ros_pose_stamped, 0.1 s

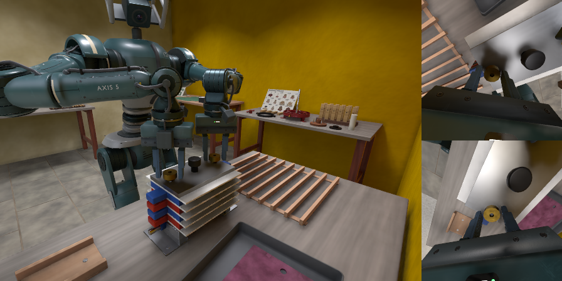R 473 -231 177, -2 0 -100, 78 62 -2, 42. L 489 -77 176, 0 -1 -100, -70 -72 0, 42. Base. Camera 828 -519 406, -59 74 -31, 78 63 2
right_pose: {position: {x: 0.4732, y: -0.2311, z: 0.1769}, orientation: {x: -0.434, y: -0.901, z: 0.005, w: 0.008}}
right_gripper: {position: 0.0422}
left_pose: {position: {x: 0.4893, y: -0.0767, z: 0.1759}, orientation: {x: 0.926, y: -0.377, z: 0.003, w: 0.003}}
left_gripper: {position: 0.0424}
base: {forward: 0.0000, left: 0.0000, turn_left: 0.000}

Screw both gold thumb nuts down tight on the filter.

right_pose: {position: {x: 0.4733, y: -0.2313, z: 0.1769}, orientation: {x: -0.207, y: -0.978, z: 0.003, w: 0.011}}
left_pose: {position: {x: 0.4888, y: -0.0767, z: 0.1757}, orientation: {x: 0.989, y: -0.146, z: -0.001, w: 0.006}}
